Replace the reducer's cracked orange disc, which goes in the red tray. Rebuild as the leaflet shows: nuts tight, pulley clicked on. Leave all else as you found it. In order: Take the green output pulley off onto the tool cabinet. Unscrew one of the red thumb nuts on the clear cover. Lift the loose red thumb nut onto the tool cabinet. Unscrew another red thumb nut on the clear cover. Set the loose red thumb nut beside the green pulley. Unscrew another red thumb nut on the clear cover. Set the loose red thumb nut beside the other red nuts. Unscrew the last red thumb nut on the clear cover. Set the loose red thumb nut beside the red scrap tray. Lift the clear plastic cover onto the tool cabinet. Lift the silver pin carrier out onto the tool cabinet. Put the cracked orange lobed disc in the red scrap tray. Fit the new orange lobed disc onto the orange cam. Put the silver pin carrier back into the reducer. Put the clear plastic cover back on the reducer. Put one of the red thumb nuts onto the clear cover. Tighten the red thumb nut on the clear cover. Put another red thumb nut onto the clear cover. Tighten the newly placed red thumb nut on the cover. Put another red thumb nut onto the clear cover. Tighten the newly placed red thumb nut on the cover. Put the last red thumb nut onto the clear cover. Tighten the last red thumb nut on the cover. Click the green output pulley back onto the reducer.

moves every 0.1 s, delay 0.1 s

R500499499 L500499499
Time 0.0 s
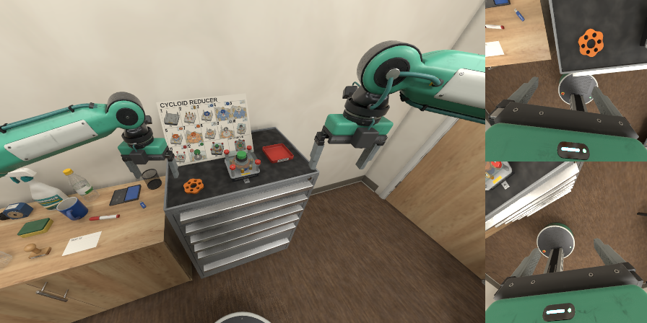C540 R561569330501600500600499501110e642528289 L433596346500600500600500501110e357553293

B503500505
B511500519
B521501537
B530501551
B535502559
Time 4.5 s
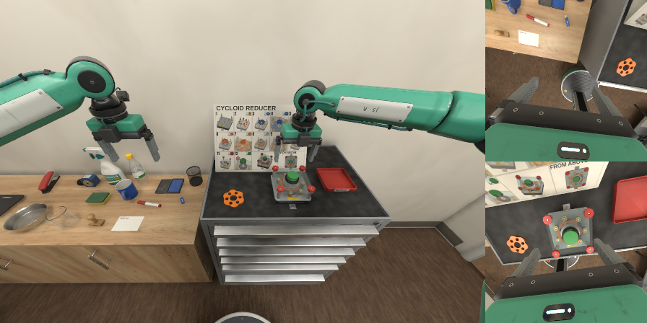C540 R548594363501600500600499502093e625536312 L424578346500600500600500501110e355548288

R507535494500500500474
R505531496
R502522498e502509501
R500512499e499504502
R500504499e498501502
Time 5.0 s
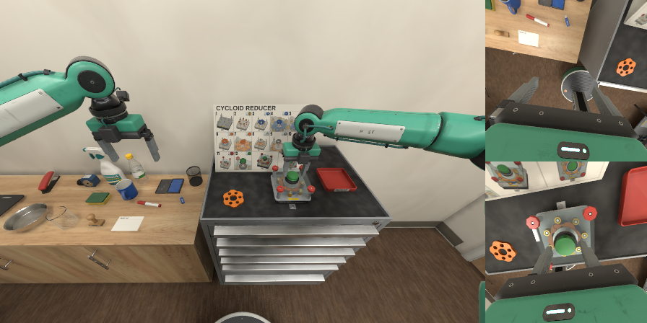C540 R550609361501600499600499502056e627542312 L424578346500600500600500501110e355548288

R500501499
hold
R501499499501500501474
hold
R501499498500500500500
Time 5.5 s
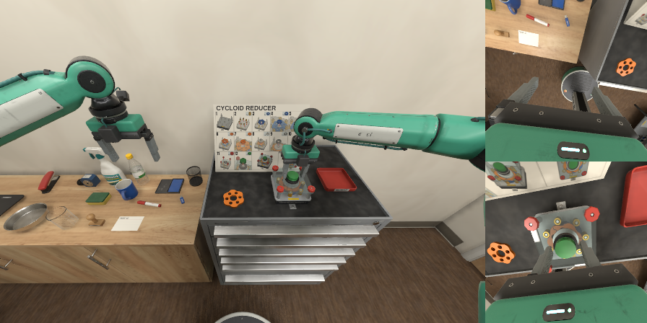C540 R550610362500600500600500502056e628542312 L424578346500600500600500501110e355548288

hold
R500499499
hold
hold
hold
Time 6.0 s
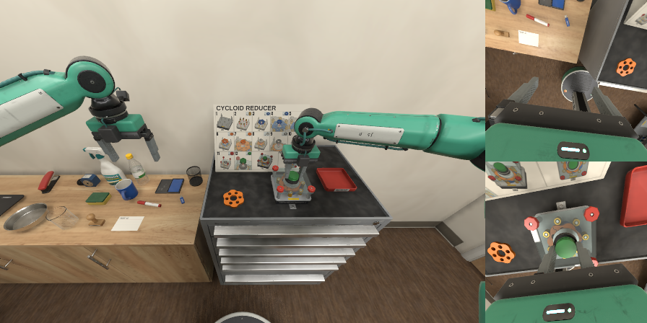C540 R550610361500600500600500502040e627542312 L424578346500600500600500501110e355548288

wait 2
R500495499
R500489499500502500500
R497482500500508500500
R492481501500517500500
R478490504500528500500
R464500508500538500500e469493521
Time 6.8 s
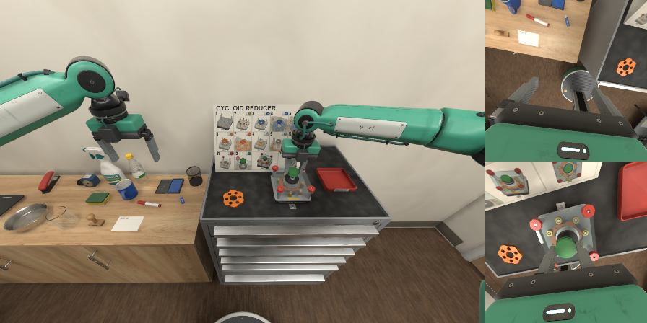C540 R547604362500600500599500483040e623539315 L424578346500600500600500501110e355548288

R454510511500547500500e459494526
R449515512500553501500e454498527
R448519511500555501500e451502526
R449521511500556501500e449505524
R451524511500556501500e449508521
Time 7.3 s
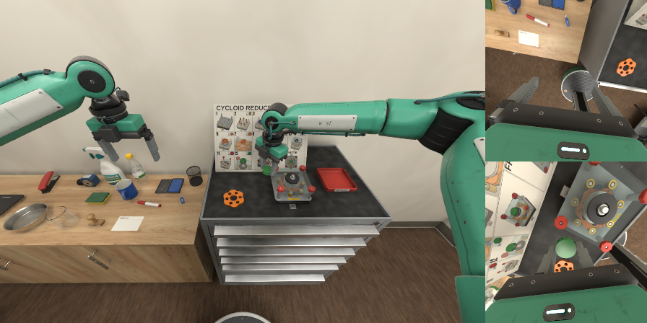C540 R521611369501600500544499410040e598538328 L424578346500600500600500501110e355548288

R454526510500555500500
R459527509500550500500
R467528507500544501500
R480526504501534501500 L502499498
R491522501501523500500
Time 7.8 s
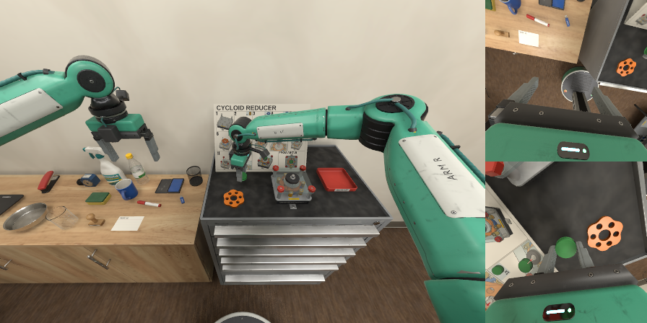C540 R499626375500600500455500411040e577544334 L424578345500600500600500501110e355548288

R498515500500512500500
R501509499500504501500
R502504499
hold
hold
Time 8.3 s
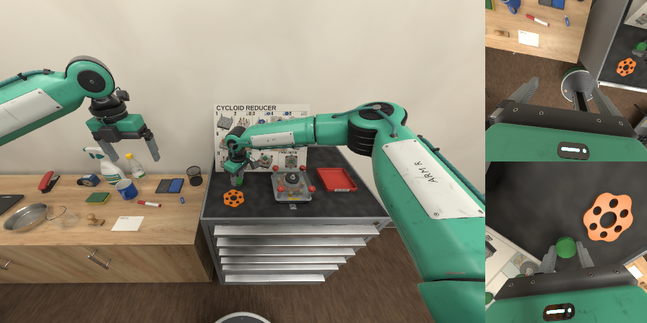C540 R498631375500600501441500419040e576546335 L424578345500600500600500501110e355548288

R501500499500500500516
R501499499
R502498499
R502495498
R502488498500501500500
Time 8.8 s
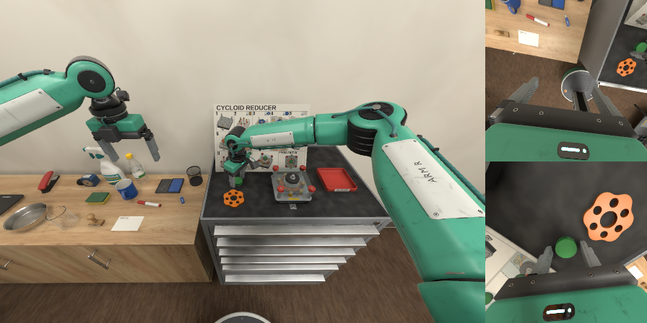C540 R498631375500600500441500419056e576546335 L424578345500600499600500501110e355548288

R503481498500504500500
R509477496500513500500
R518476492499522500478e514480494
R532474487499531500500
R543474482500539500500
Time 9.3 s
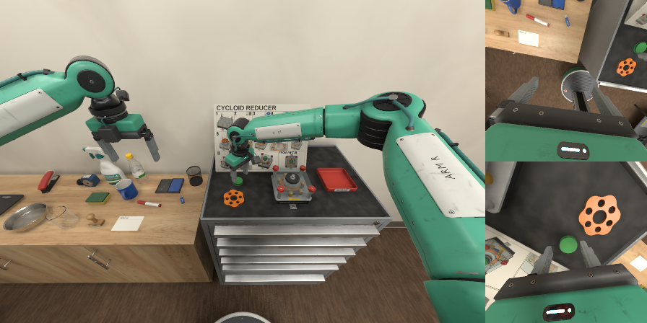C540 R503621373500600500423500436056e584536332 L424578345500600500600500501110e355548288

R549474480500543500500
R551475479499544500500
R552477478499545500500e542477474
R553480478499545499500e542478470
R554483478499545499500e541482468
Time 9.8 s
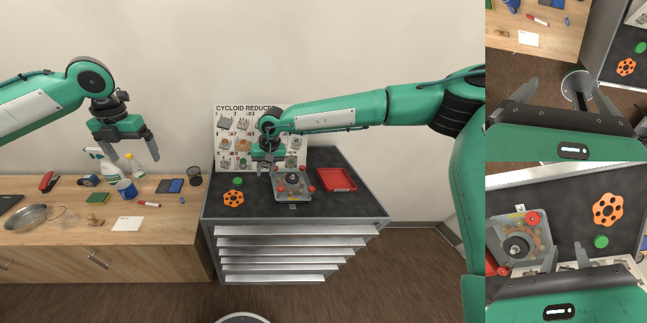C540 R529608362499600501401499514034e609522317 L424578345500600500600500501110e355548288

R555487477499545500500e540487466
R555490478499544500500e543497465
R553494479499542500500e544510467
R544500482499536499500e537517474
R532506486499527499500e528521482
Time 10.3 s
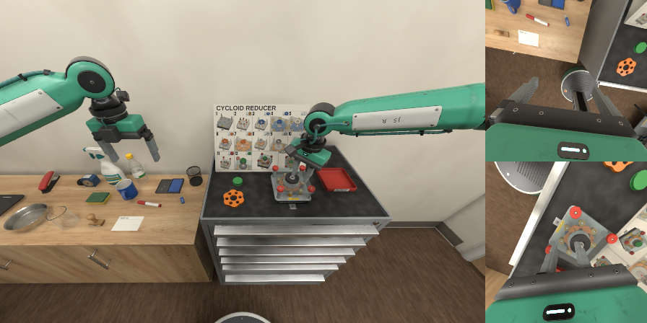C540 R557603351499600501442499582034e633522299 L424578346500600500600500501110e355548288

R518510493499516500500e515517492
R507511497499508500500e504509500
R501507499500504499500e500503503
hold
R500500498
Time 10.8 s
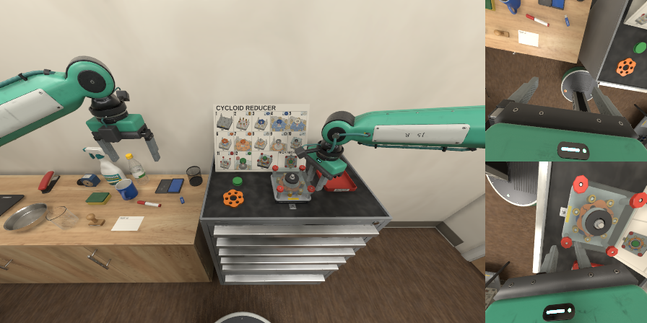C540 R564607348500600500462500593034e637527296 L424578346500600500600500501110e355548288

hold
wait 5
R500499499
hold
hold
R499506500500499500500
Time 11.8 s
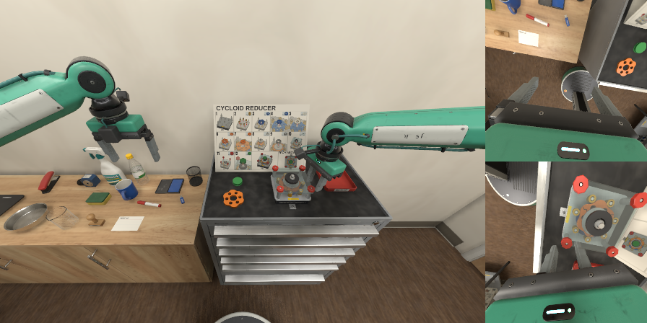C540 R564607348500600500462500593034e637527297 L424578346500600500600500501110e355548288

R498512500500498500500
R499513500
R500510500
R501506499
R500502498
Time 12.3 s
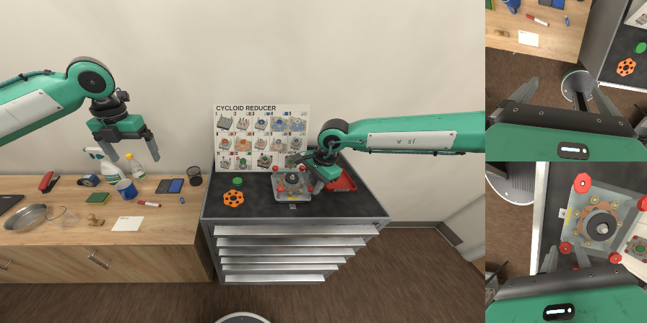C540 R563613348500600500461500592034e636529299 L424578346500600500600500501110e355548288

R500500498
hold
R500499499500500500478
hold
hold
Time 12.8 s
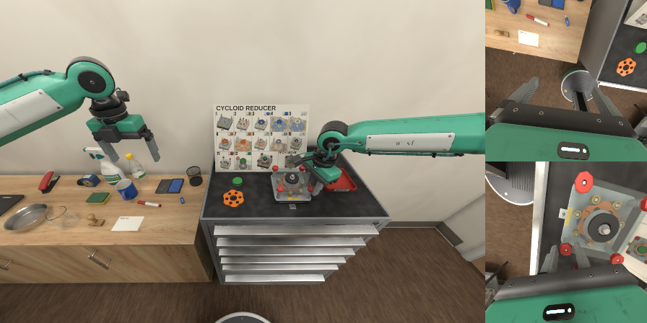C540 R563614348500600500461500592024e636530299 L424578346500600500600500501110e355548288

hold
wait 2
R500499500500475500500
R500499500501450500500e502506501
R500499500501441500500
R500499500501440500500e502506501
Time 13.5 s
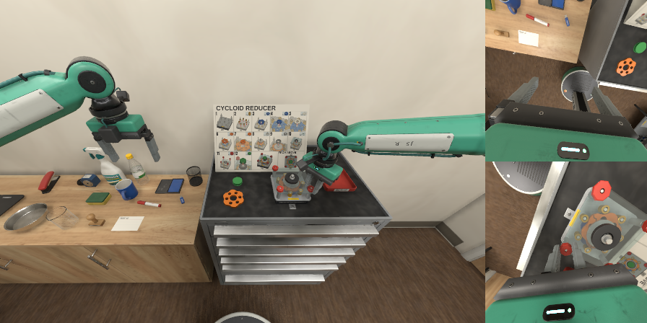C540 R563613348500600500423500563023e637532299 L424578346500600500600500501110e355548288

R500499500501440500500
R500499500501441501500e501506501
R500499500501441501500
R500499500501441501500
R499499500501441501500e501505501
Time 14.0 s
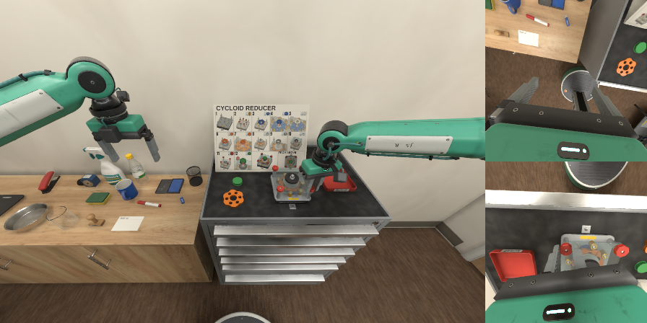C540 R564613348501600499409500458023e638535299 L424578346500600500600500501110e355548288

R499499500501440501500
R499499500501440501500
R499499500501441501500e501505501
R499499500501441501500
R499499499501440501500
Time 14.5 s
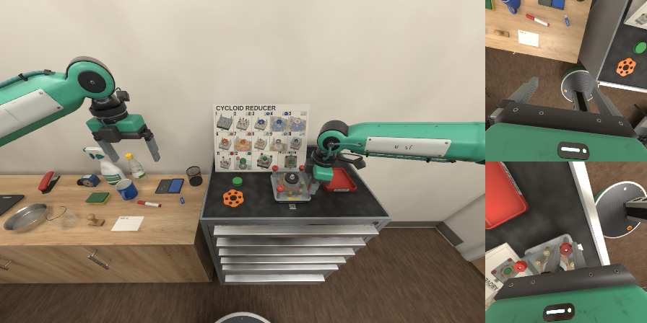C540 R563614348501600499499499400023e638538299 L424578346500600500600500501110e355548288

R499499499501440501500e501505500
R499499499501441501500
R499499499501441501500e500504501
R499499499501441501500
R499499499501441501500
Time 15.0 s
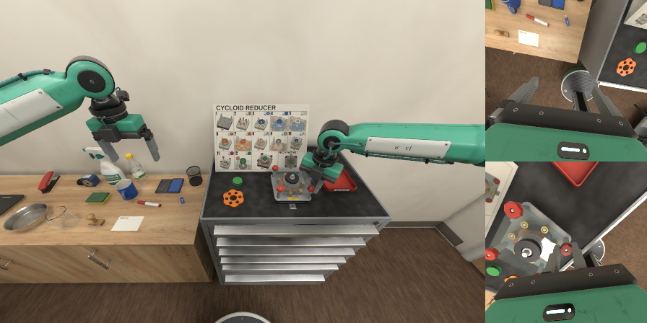C540 R564613348501600499590499456023e639540299 L424578346500600500600500501110e355548288

R499499499501441501500e502504500
R499499499501442501500
R500499499501447501500
R500499499501466500500e501502500
R500499499501486500513 L500499499
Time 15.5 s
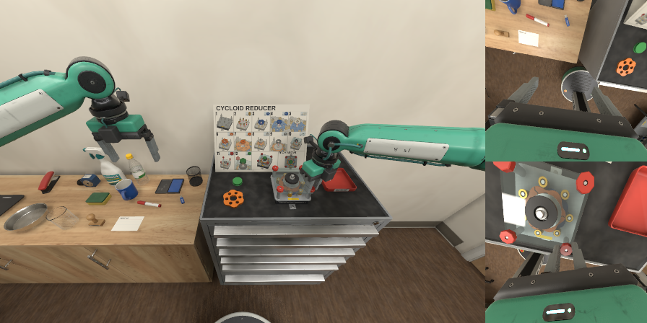C540 R563613348500600500584500554023e640542299 L424578346500600500600500501110e355548288

hold
R500499499500500500500
hold
R500499499500504500500
R500499499500525500500
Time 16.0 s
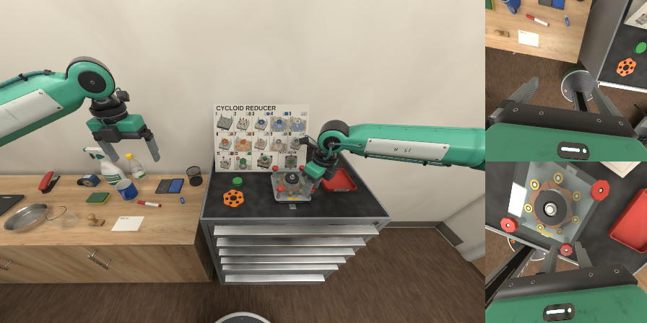C540 R563613348500600500581500559036e640542299 L424578346500600500600500501110e355548288

R501499499500547500500e498497501
R501500499500557500500
R500499498500559500500e498495501
R500499498500560501500
R500499499500560501500e498496501
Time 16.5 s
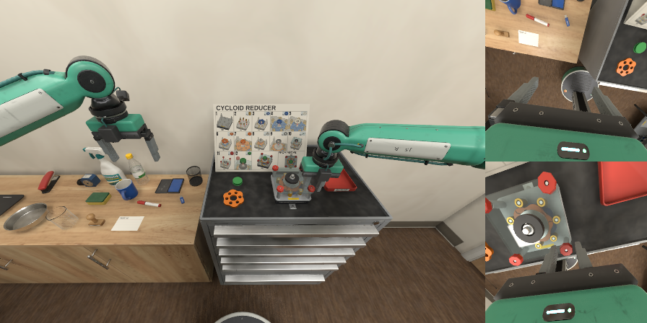C540 R563613348500600500596500471036e640540299 L424578346500600500600500501110e355548288

R500500499499559500500
R500499499499559500500e497495502
R500499499500559500500
R500499499500559500500e498495501
R500499499500559501500
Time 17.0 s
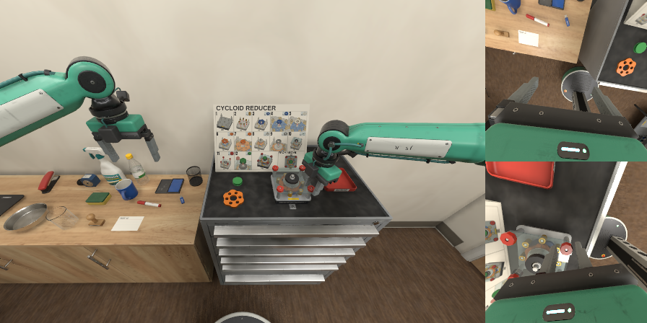C540 R563613348500600500515500401036e639537299 L424578346500600500600500501110e355548288

R500499499500559501500e497495501
R501500498499559500500
R500499499499559500500
R500499499500559500500e496494502
R501499499500559500500
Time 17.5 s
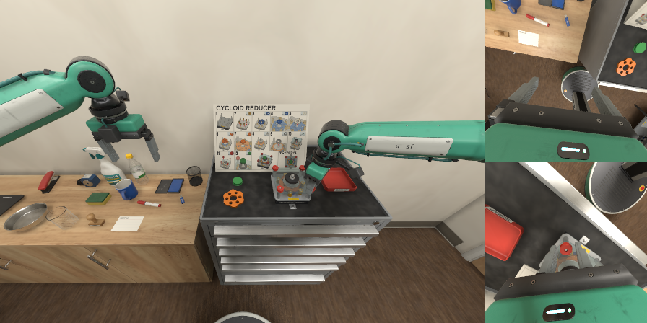C540 R563613348500600500417500444036e638535299 L424578346500600500600500501110e355548288

R500499499500559500500
R500499499500560500500e496493502
R500499499499560500500
R500499499499559500500e496493502
R500500499500559500500
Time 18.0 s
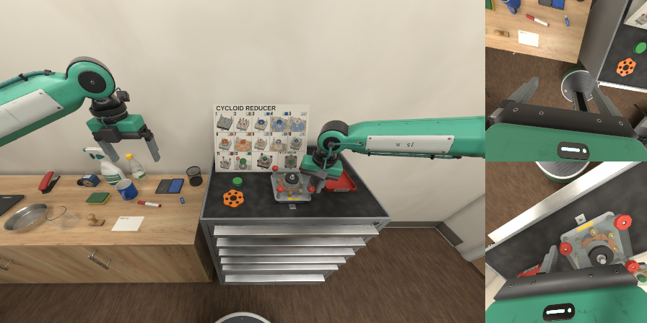C540 R563613348500600500414500551036e637531299 L424578346500600500600500501110e355548288

R500499499500559500500e496493501
R501499498500559500500
R501499499500556500500e496493501
R500499499500540500500
R500499499499522500476
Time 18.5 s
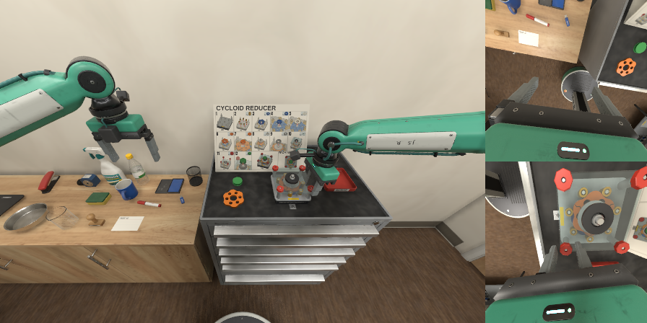C540 R563613348500600501502499600036e635528299 L424578346500600500600500501110e355548288

R500499499499509500500
R500500499500502500500
hold
hold
hold
R500500499501475500500
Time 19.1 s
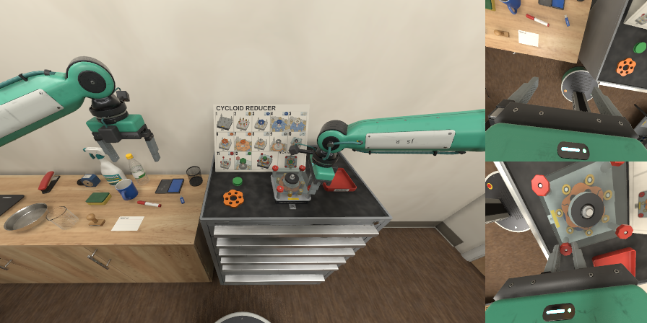C540 R563613348500600500515500599023e635528299 L424578346500600500600500501110e355548288

R500499499501450500500e502506501
R500499499501441500500
R500499499501441500500e502507501
R500499500501441500500
R500499500501441500500e502507501
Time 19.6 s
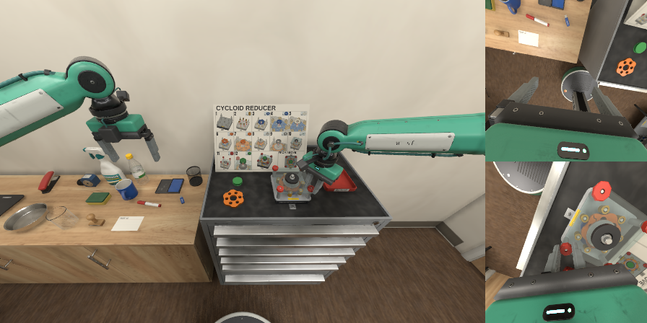C540 R563613348500600500422501563023e637531299 L424578346500600500600500501110e355548288

R500499500501441501500
R500499500501441501500e501506501
R500499500501441500500
R500499500501441501500
R500499500501441501500e501505501
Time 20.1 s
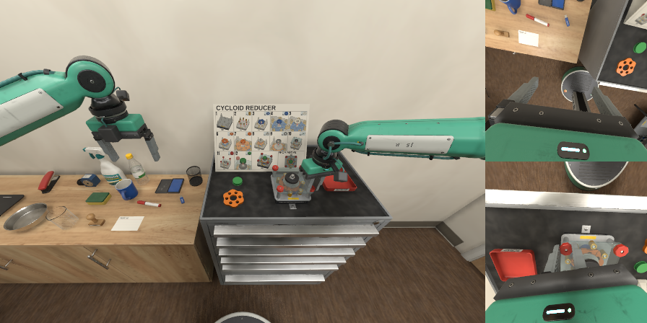C540 R563613348500600500410500457023e638535299 L424578346500600500600500501110e355548288

R499499500501441501500
R499499500501441500500
R499499500501440500500e501505501
R499499500501440501500
R499499499501441501500e501505501
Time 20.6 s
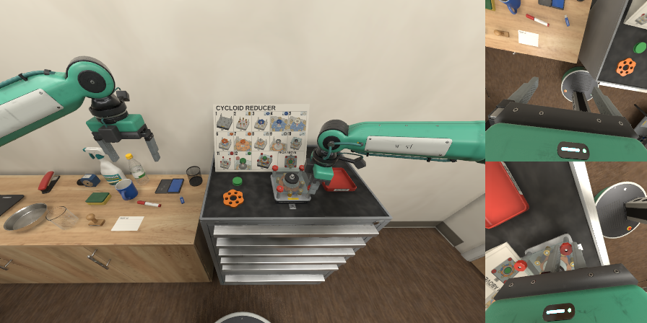C540 R564613348501600500500500400023e639537299 L424578346500600500600500501110e355548288

R499499499501441501500
R499499499501441501500e500504501
R499499499501441501500
R499499499501440500500
R499499499501440501500e500503501
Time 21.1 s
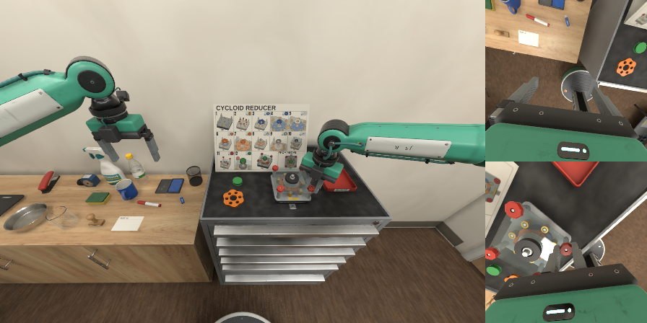C540 R563613348501600500590499457023e639540299 L424578346500600500600500501110e355548288

R499499499501441501500
R499499499501441500500
R500499499501444500500e501506501
R500499499501460501500
R500499499501478500513
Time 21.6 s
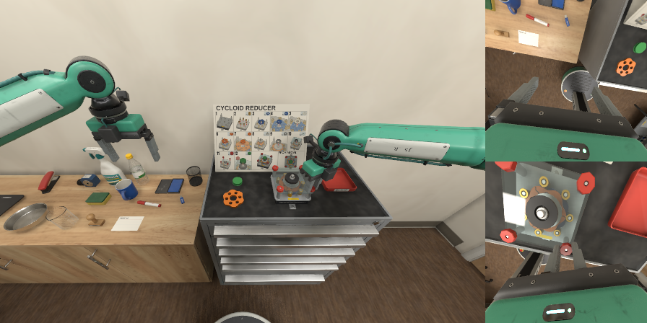C540 R563613348500600500585500552023e640542299 L424578346500600500600500501110e355548288

R500499499500491500500
hold
hold
R500500499501504500500
R500500499500525500500e499497501
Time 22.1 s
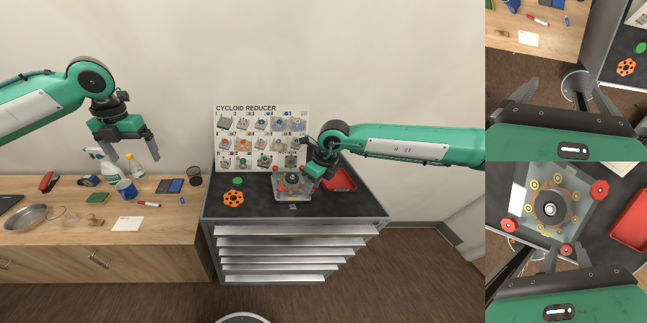C540 R563613348500600500582500557036e640542299 L424578346500600500600500501110e355548288

R500499498500547501500
R500498499500557500500e498495501
R501499499499559500500
R500499499499559500500e497495502
R500500499500559500500
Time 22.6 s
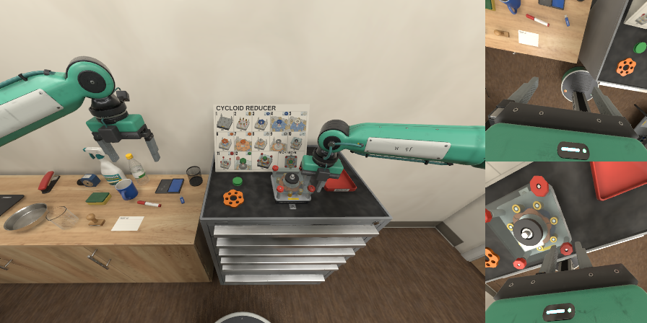C540 R563613348500600500592500461036e639540299 L424578346500600500600500501110e355548288

R500499499500559500500e498495501
R500499498500559501500
R500499499500560500500e498495501
R501500499499560500500
R500499499500559500500e498495501
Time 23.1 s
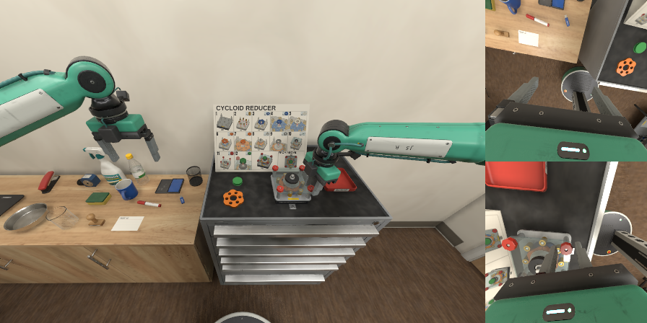C540 R563613348500600500504500400036e639537299 L424578346500600500600500501110e355548288

R500499499500559500500
R500499499500559500500e498495501
R501499499500559501500
R500499499500559500500e498495501
R500500499499559500500e496492502
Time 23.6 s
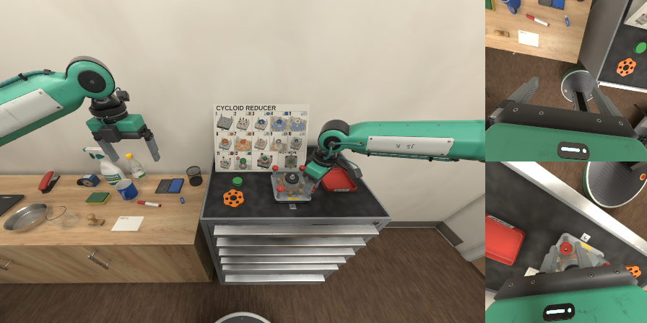C540 R563613348500600500412500453036e638535299 L424578346500600500600500501110e355548288

R500499499499559500500
R500499499500559500500
R500499498500559500500e497494501
R500499498500559500500
R500499499500559500500e495492502
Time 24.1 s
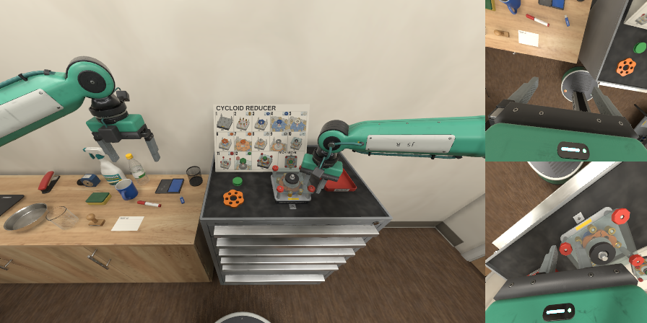C540 R563613348500600500420500559036e637532299 L424578346500600500600500501110e355548288

R501499499499559500500
R501499499499559500500
R500500499500556500500e495493502
R500499499500540500500
R500499499500522500476
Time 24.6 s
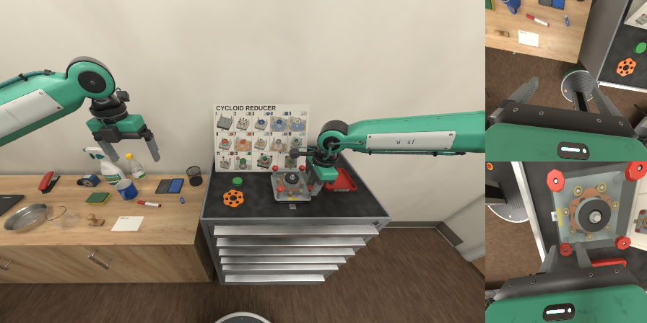C540 R563613348500600500507500600036e635528299 L424578346500600500600500501110e355548288

R500499499500510500500
hold
hold
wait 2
R500499499500475500500
R500499499500450500500e501506502
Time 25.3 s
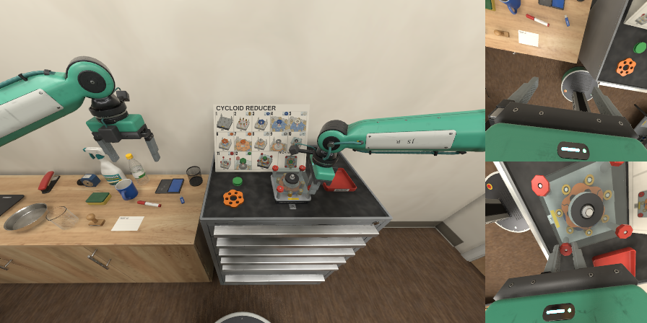C540 R563613348500600500511500599023e636528299 L424578346500600500600500501110e355548288

R500499499501441500500
R500499499501441500500e502507501
R500499500501441500500
R500499500501441500500e502506501
R500499500501441500500
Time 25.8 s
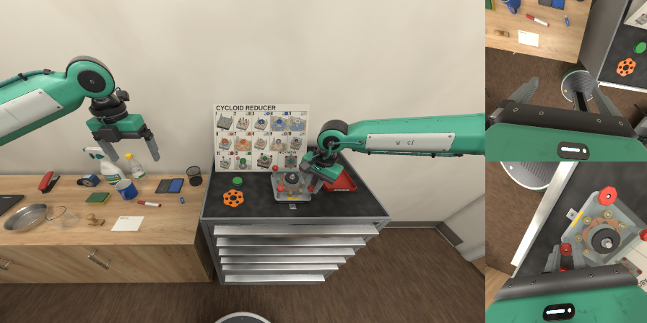C540 R563613348500600500416501554023e637532299 L424578346500600500600500501110e355548288

R500499500501440501500e502506501
R500499500501440501500
R500499500501441501500
R500499500501441501500e501506501
R499499500501441501500
